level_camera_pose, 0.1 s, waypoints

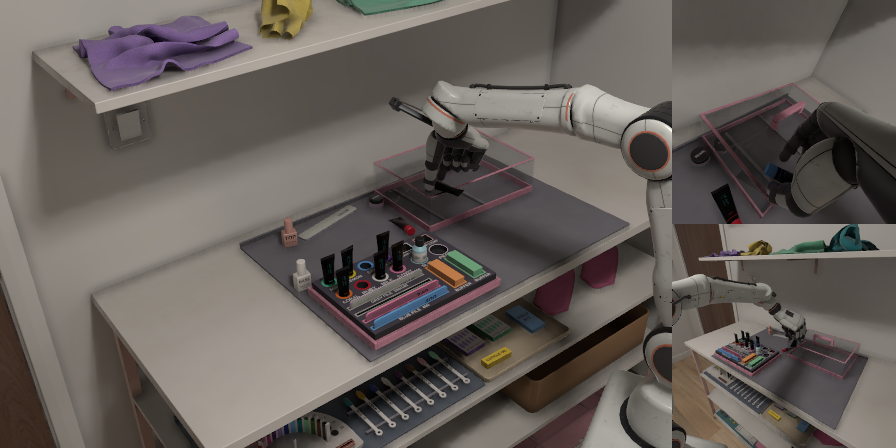R 187 806 1489, -21 97 16, 54 -2 84, 20, tips 21 38 177, 21 96 179, 9 62 101, -14 58 89, -30 56 82. Base. Camera 931, -2 52 85, 100 5 0
R547702622479597516554498584020t500500500i500500500m500500500r500500500l500500500 B500500500

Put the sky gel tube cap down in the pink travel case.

R547702622479597516553498585019i500499500m500500502r500500504l501500502
